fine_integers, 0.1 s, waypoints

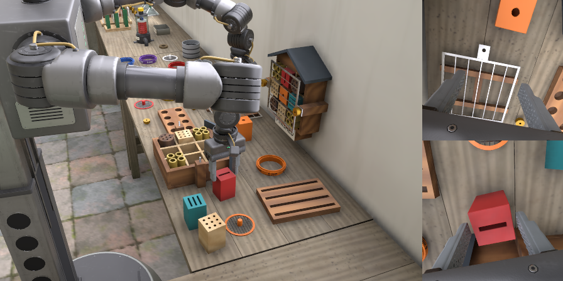R 480 -131 883, 0 0 -100, -97 -25 0, 63. L 640 262 949, 0 0 -100, -100 -7 0, 74. Base. Camera 231 -1013 1585, 19 82 -54, 97 -23 0
47963,-13091,88327,24784,-19268,14,6325,63972,26239,94905,-22917,21417,28,7422,0,0,0

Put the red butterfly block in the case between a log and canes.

47977,-13086,87642,24791,-19270,30,6325,63924,26214,94876,-22886,21482,-9,7422,50,0,-4
